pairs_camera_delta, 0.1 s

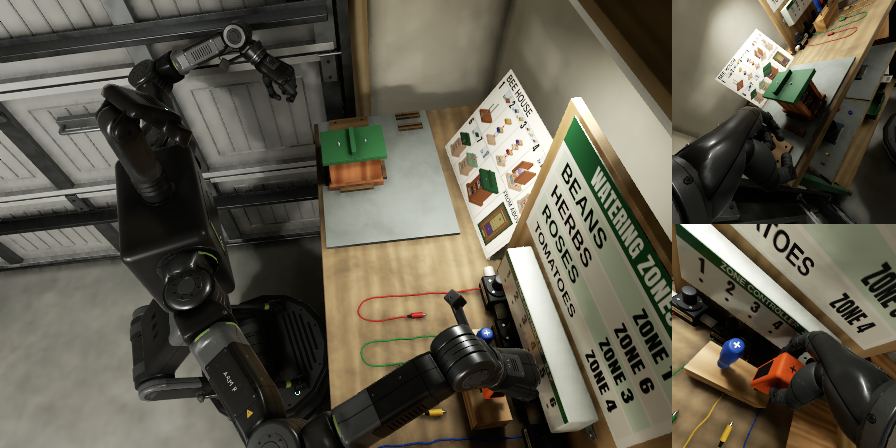R 298 277 779, 9 57 81, 99 -12 -2, 40, tips 15 17 125, 24 73 125, 6 73 125, -10 40 67, -22 39 60. L -153 -368 1295, 20 61 77, -85 -28 44, 10, tips 18 -29 106, 18 -64 108, 6 -43 74, -10 -40 66, -21 -39 59. Base. Camera 1015, -9 -57 -81

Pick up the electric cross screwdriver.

R: position x=+0 y=+0 z=+0 grip=-16 thumb thumb_x=+1 thumb_y=+9 thumb_z=-2 index index_x=-1 index_y=-4 index_z=-1 middle middle_x=+0 middle_y=-4 middle_z=-2 ring ring_x=+0 ring_y=+1 ring_z=+0 little little_x=+0 little_y=+0 little_z=+0 | L: position x=+0 y=+0 z=+0 grip=+1 thumb thumb_x=+0 thumb_y=+1 thumb_z=+0 index index_x=+0 index_y=+1 index_z=+0 middle middle_x=+0 middle_y=+0 middle_z=-1 ring ring_x=+0 ring_y=+0 ring_z=+0 little little_x=+0 little_y=+0 little_z=+0 | base forward=+0 left=+0 turn_left=+0.0
